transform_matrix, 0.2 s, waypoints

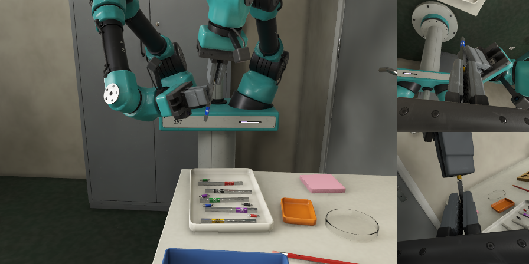R 687 -68 195, 49 84 22, 87 -45 -20, 6. L 710 -45 242, -30 -16 -94, 16 -98 12, 5. Camera 1480 -79 347, -96 0 -29, 0 100 0
right matrix: 0.069 0.868 0.491 0.687 -0.291 -0.453 0.842 -0.068 0.954 -0.202 0.221 0.195; gripper: 0.006
left matrix: 0.940 0.163 -0.301 0.710 0.118 -0.979 -0.164 -0.045 -0.322 0.119 -0.939 0.242; gripper: 0.005

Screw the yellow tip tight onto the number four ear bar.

right matrix: 0.069 0.869 0.491 0.687 -0.292 -0.453 0.843 -0.068 0.954 -0.201 0.222 0.195; gripper: 0.000
left matrix: 0.951 -0.074 -0.300 0.710 -0.128 -0.978 -0.164 -0.045 -0.281 0.195 -0.940 0.242; gripper: 0.012
